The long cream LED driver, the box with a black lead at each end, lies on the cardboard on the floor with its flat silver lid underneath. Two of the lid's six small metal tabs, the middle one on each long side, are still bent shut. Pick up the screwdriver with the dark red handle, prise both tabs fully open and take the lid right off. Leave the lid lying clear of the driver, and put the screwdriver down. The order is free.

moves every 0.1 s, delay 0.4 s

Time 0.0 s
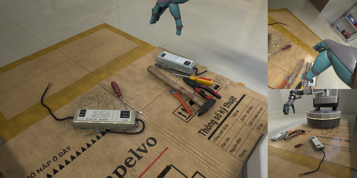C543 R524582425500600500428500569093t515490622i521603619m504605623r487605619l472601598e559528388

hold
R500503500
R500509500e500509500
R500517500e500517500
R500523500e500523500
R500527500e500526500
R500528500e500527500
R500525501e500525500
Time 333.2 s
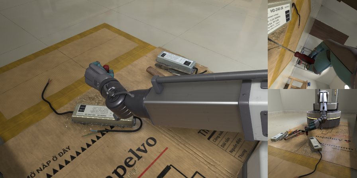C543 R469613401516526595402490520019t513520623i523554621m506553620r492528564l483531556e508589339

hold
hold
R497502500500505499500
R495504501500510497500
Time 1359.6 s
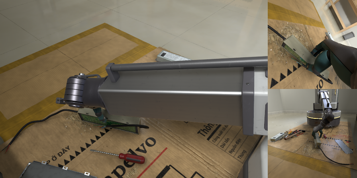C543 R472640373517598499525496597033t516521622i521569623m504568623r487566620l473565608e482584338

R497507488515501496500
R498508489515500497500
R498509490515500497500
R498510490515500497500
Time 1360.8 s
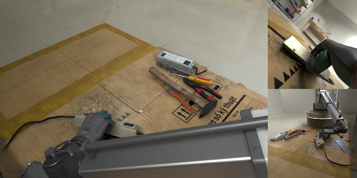C543 R469643363532576556519436575033t516521622i521569623m504568622r488566619l473565608e473612309

hold
hold
hold
Rt500522493i500488497m501493498r500500499l500503500
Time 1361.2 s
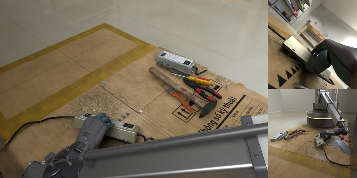C543 R469644362533573560519433571033t516521622i521569623m504568622r488566619l473565608e472615308

Rt499500500i500510501m500506500r501508500l500510500
Rt499500500i499511500m500505499
Ri498511500m500505499r503510501l501510499
Rt500502500i499507500m500506500r500509500l502508499
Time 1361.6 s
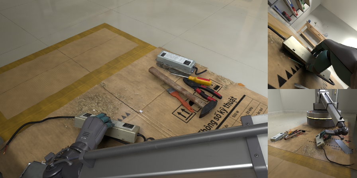C543 R469644362533573560519433571033t516521622i521569623m504568622r488566619l473565608e472615308

Ri500508499m500508500r499509500l502507499
Ri501504499m500509500l500507498
Ri501505499m500507500r499502500l499507498
Ri501502499l499506498
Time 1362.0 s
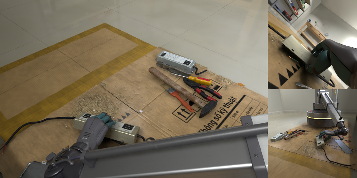C543 R469645363533574559519434572047t516516623i519581623m504575622r490577620l474577607e473616308

Ri500499500l499506498
Rl499506498
Rl499506498
hold
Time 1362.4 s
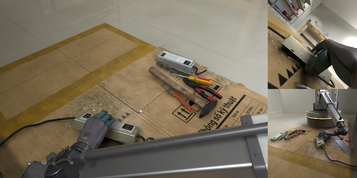C543 R469645363533574559519434572055t516515623i520587622m504584622r488583620l474586605e473616308

hold
hold
R500503500496500500500
R499505499492500501500
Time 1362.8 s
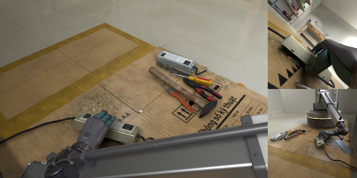C543 R469645363533574559519434572055t516515623i520585623m504584622r488582620l473592603e473616308

R499505495490500503500
R498504491489500503500
R497502488490500503500
R497502488492500502500
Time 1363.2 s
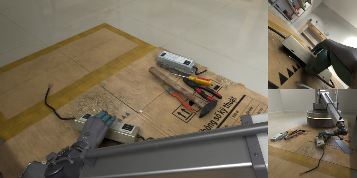C543 R469646363532577555519438576055t516515623i520585623m504584622r488582620l472593603e473614309

R498494492495500501500
Rm500500501
Ri501500500r500501500
hold
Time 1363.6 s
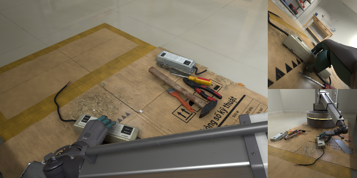C543 R468648358529585545522449583050t516520623i520585623m504584622r488582620l472593603e473608308

hold
hold
R500500501
R500499501
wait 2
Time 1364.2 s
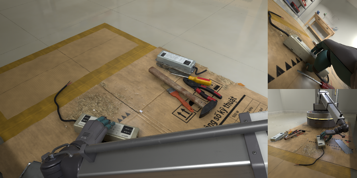C543 R468648357529586543522450584049t516521622i521585623m504584623r488583620l472593603e473607308

hold
R500491500497500501500t499487499i500502500m500503500r499504500l500495502
R500482500494500502500t499484500i500505500m500506500r499508500l500498501
R501477501490500504500t499482499i500508499m500509500r500510500l500502499
R502480503488499506500t500486500i500509498m500511500r500510500l499506497
R504485508487499509500t500488500i500510498m500511500r500510500l499508496
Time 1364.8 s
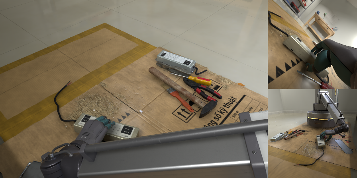C543 R468647357529586542522452585051t516519622i521585623m504585623r488584620l472592603e473605308

R506493511487499511500t500491500i500508498m500509500r500506500
R506496513487499512500m500505500r500506500
R507497513487498512500
R506497513488498512500
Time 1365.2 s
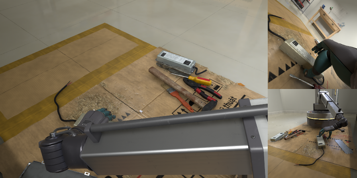C543 R469639358520594528525468591082t515499622i521596621m504597623r487596620l472596601e478591313

R505498511489498511500
R504498509491499508500
R503499506494499505500
R502499503497499503500
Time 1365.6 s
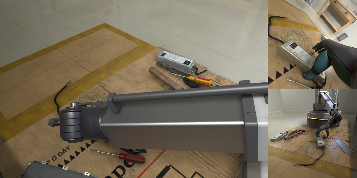C543 R470638363503599510526489596092t515494622i521601620m504602623r487602620l472599600e488582323

R501500501499500501500
R500500500
hold
R500501500
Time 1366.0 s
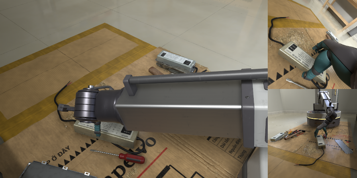C543 R471637365495600501525501597092t515494622i521601620m504602623r487602620l472599600e493579329

R499508501498503501500
R498514503496505501500
R498517503496505501500
R498517502497504501500
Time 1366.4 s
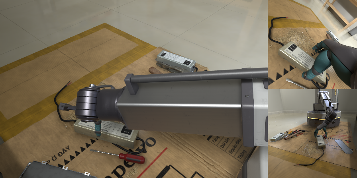C543 R471637365495600501525501597092t515494622i521601620m504602623r487602620l472599600e493579329

R499515501
R499513500
R500512499
R500512500
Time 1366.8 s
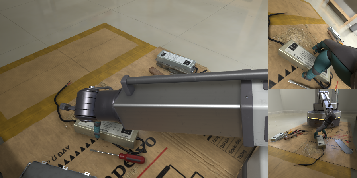C543 R471644366493600496532506595092t515494622i521601620m504602623r487602620l472599600e491584332

R500508500
hold
hold
hold
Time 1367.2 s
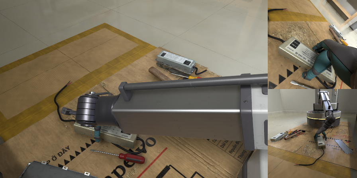C543 R470649366493600496532506595092t515494622i521601620m504602623r487602620l472599600e490588332

hold
Rt500502500i500499501m500499500r500499500l500499501
Rt500505500i500496501m500495500r500496500l500496502
hold
Rt500505500i500496501m500495500r500496500l500497502
Rt500505500i500499500m500495500r500496500l501497501
Rt500505500m500495500
Rt500504500i500499501m500495500r500497500l500497501
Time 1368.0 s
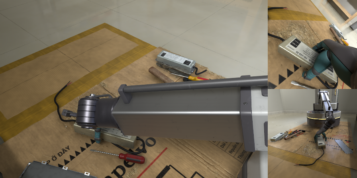C543 R470650366493600496532506595087t515497622i521598621m504599623r487600620l472597601e490589332

Rt500504500i500495501m500495500r500497500l500501500
Ri500492502m500495500r500497500
Rt500503500i500498500m500495500r500497500l500501500
Rm500495500r500497500l500497501
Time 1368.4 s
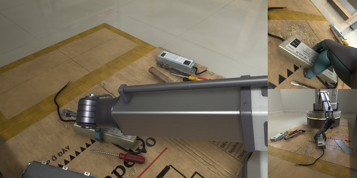C543 R470650366493600496532506595077t515502622i521596621m504593623r487595620l472593602e490589332

Rt500502500i500501500m500501500r500497500
Rt500502500r500497500l500497501
Rt500502500r500497500l500500501
Rt500502500r500496500l500501500
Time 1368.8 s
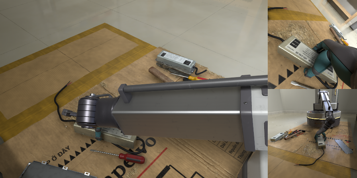C543 R470650366493600496532506594070t515506622i521593622m504588623r488592620l472594602e490589332

Rt500502500r500501500l500500501
Rt500506500i500496501m500498500r500500499l500497501
Rt501524497i499486502m500492500r500498500l500496501
Rt503541489i499476501m500487498r500494500l500497501
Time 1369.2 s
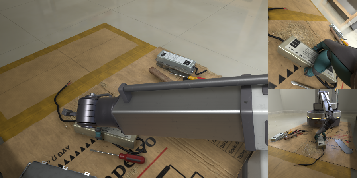C543 R470649366493600496532506595069t515508622i521594622m504590623r488589620l472591603e490589332

Rt504545486i499474501m500485498r500492500l500501500
Rt504546485i499473501m500485498l500502499
Rt504546484m501484498l500499500
Ri500473500r501492500
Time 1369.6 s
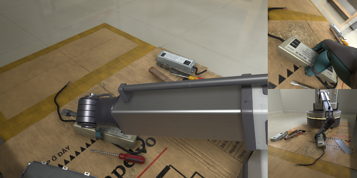C543 R470649366493600496532506595064t515510622i521591622m504588623r487589619l472589604e490589332

Rt504547483l500499500
Rl500502499
Ri499474500l500503499
Rl500504499
hold
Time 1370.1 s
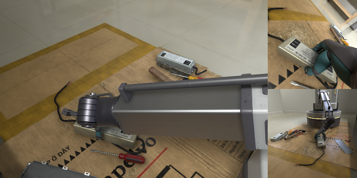C543 R470649366492600496532506595064t515510622i521590623m504587623r488588619l472589604e491589332

hold
Rl500499500
hold
hold
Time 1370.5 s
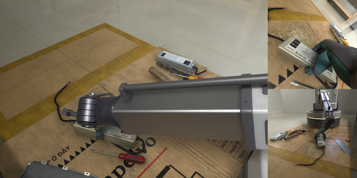C543 R470649366492600496532506595063t516511622i521590623m504588623r488588619l472593603e491589332

R500496499502500499500l500502499
R500490499503500498500l500504499
R500484500503500498500
R500481502503499499500
R499479506503497499500
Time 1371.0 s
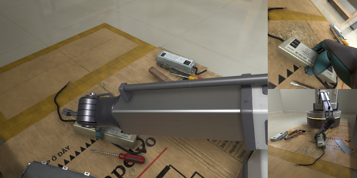C543 R470649366492600496532506595063t516511622i521590623m504588623r488588619l472592603e491589332

R499481511503494499500i499476500l500498501
R498486517502492500500
R498493520501490500500
R498496521500489500500r500493500l500498501
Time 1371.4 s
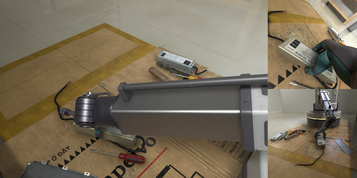C543 R471645366494600500531501595063t516511623i521589623m504587623r488588619l472596601e490584331

R498498520500489500500
R498503515500492500500
R499508510501495500500l500498501
R500510504
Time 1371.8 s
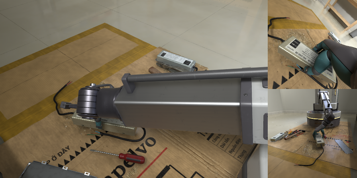C543 R470641373495600502519499598063t516511623i521589623m504587623r488588619l472594602e493582337

R500509501
R500505500t503547483i500476500l500498501
hold
hold
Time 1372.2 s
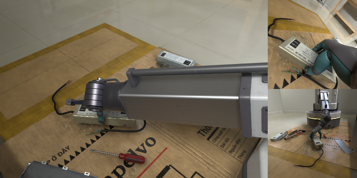C543 R469644379495600502508499600063t516511623i521589623m504587623r487588619l472592603e494586341

Rl500498501
hold
hold
R500496499l500498501
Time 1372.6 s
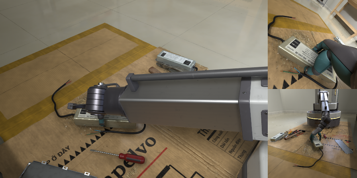C543 R469647379495600502509498600063t516510623i521589623m504587623r487588619l472589604e494588341

R500495499
hold
hold
hold
R493496498l500498501
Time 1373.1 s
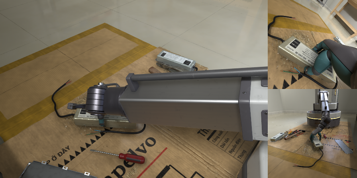C543 R469647379495600502509498600063t516510623i521589623m504587623r487588619l472587605e494588340

R485495497499499500500
R479495495
R479495495500499500500
R479495495
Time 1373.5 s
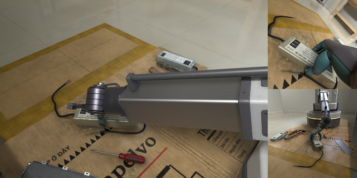C543 R468647378495600502509498600063t516510623i521589623m504587623r487588619l472587605e493588340

R479494496500499500500
R478494495500498500500
R478494495
R481494496t501547482r500493500
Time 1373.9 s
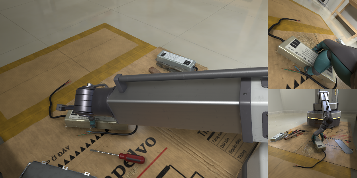C543 R459646377495600502507499600063t516510623i521589623m504587623r487587619l472586605e485588339

R486495497500499501500
R492496498
hold
hold
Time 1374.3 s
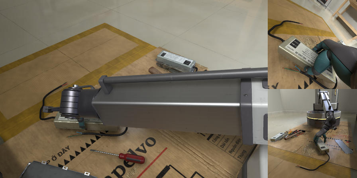C543 R451645375495600502506499600063t516510623i521589623m504587623r487587619l472586605e477587338

hold
R502489501501500502500
R503481501502499504500
R504476502503499506500
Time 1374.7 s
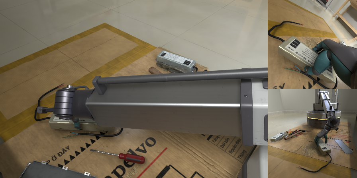C543 R448645374494600502505499600063t516510623i521589623m504587623r487587619l472586605e476587338

R504475502504499507500
R505475502504499507500
R504475502504499507500
R504475502504499507500
R505476502504499507500
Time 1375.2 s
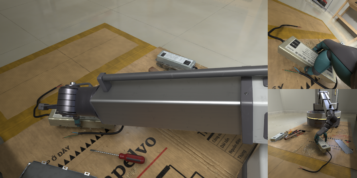C543 R449639375488599505504496600063t515510623i521589623m504587623r487587619l472586605e481582336

R504478501503499506500
R503482501503500505500
R502488501
hold
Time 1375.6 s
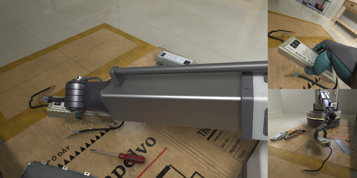C543 R451630376478597510503490599063t515510623i521589623m504587623r487587619l472587605e488577335

hold
hold
hold
hold
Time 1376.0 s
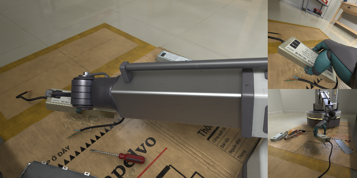C543 R451625376472595513504487599063t515510623i521589623m504587623r487588619l472587605e490575334

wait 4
R508498501499501500500
R515500502499502499500
R520501504499502499500
R520501504499502499500
R520501503499503499500
R520501503499503498500
